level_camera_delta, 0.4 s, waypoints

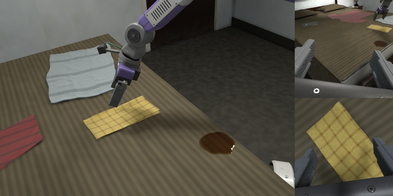R -155 534 820, -46 89 -1, -3 0 100, 94. L 603 348 288, -97 7 22, 23 25 94, 94. Camera 637, -5 56 82, 100 9 0

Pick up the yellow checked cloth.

R498574508499501501472 L500500500
